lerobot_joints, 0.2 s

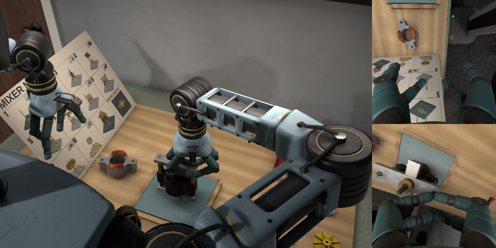R joints 97 42 -101 110 -88 83 -42, 436 -132 144, 0 0 -100, 34 -94 0, 1, tips 19 -9 108, 19 8 108, -19 7 108, -19 -6 108. L joints 103 59 -94 123 -81 92 -119, 392 194 211, 0 -1 -100, -100 6 0, 112, tips 19 64 132, 19 -71 129, -19 -24 131, -19 24 131. Torso joints 754. Base. Camera -116 -324 780, 72 27 -64, 34 -94 -1
{"right_j1.pos": 96.8, "right_j2.pos": 42.1, "right_j3.pos": -100.6, "right_j4.pos": 110.3, "right_j5.pos": -87.6, "right_j6.pos": 82.7, "right_j7.pos": -42.0, "right_grip.pos": 1, "right_thumb_x.pos": 18.5, "right_thumb_y.pos": -8.7, "right_thumb_z.pos": 108.4, "right_index_x.pos": 18.6, "right_index_y.pos": 8.1, "right_index_z.pos": 108.5, "right_middle_x.pos": -18.6, "right_middle_y.pos": 7.0, "right_middle_z.pos": 108.3, "right_ring_x.pos": -18.6, "right_ring_y.pos": -6.3, "right_ring_z.pos": 108.2, "left_j1.pos": 102.8, "left_j2.pos": 59.1, "left_j3.pos": -94.2, "left_j4.pos": 123.2, "left_j5.pos": -80.6, "left_j6.pos": 91.6, "left_j7.pos": -119.2, "left_grip.pos": 100, "left_thumb_x.pos": 18.6, "left_thumb_y.pos": 64.0, "left_thumb_z.pos": 131.7, "left_index_x.pos": 18.6, "left_index_y.pos": -71.0, "left_index_z.pos": 129.1, "left_middle_x.pos": -18.6, "left_middle_y.pos": -24.2, "left_middle_z.pos": 131.3, "left_ring_x.pos": -18.6, "left_ring_y.pos": 24.1, "left_ring_z.pos": 131.4, "t1.pos": 754.1, "forward.pos": 0.0, "left.pos": 0.0, "turn_left.pos": 0.0}

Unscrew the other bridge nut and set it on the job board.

{"right_j1.pos": 96.5, "right_j2.pos": 42.5, "right_j3.pos": -100.5, "right_j4.pos": 110.0, "right_j5.pos": -87.9, "right_j6.pos": 82.7, "right_j7.pos": -54.6, "right_grip.pos": 0, "right_thumb_x.pos": 18.5, "right_thumb_y.pos": -6.0, "right_thumb_z.pos": 106.7, "right_index_x.pos": 18.6, "right_index_y.pos": 4.2, "right_index_z.pos": 106.2, "right_middle_x.pos": -18.6, "right_middle_y.pos": 4.4, "right_middle_z.pos": 105.8, "right_ring_x.pos": -18.6, "right_ring_y.pos": -3.4, "right_ring_z.pos": 106.2, "left_j1.pos": 102.8, "left_j2.pos": 59.0, "left_j3.pos": -94.2, "left_j4.pos": 123.2, "left_j5.pos": -80.5, "left_j6.pos": 91.6, "left_j7.pos": -119.2, "left_grip.pos": 100, "left_thumb_x.pos": 18.9, "left_thumb_y.pos": 64.0, "left_thumb_z.pos": 131.3, "left_index_x.pos": 18.6, "left_index_y.pos": -71.1, "left_index_z.pos": 129.0, "left_middle_x.pos": -18.6, "left_middle_y.pos": -24.2, "left_middle_z.pos": 132.0, "left_ring_x.pos": -18.6, "left_ring_y.pos": 24.0, "left_ring_z.pos": 131.4, "t1.pos": 754.0, "forward.pos": -0.2, "left.pos": -0.2, "turn_left.pos": 0.0}
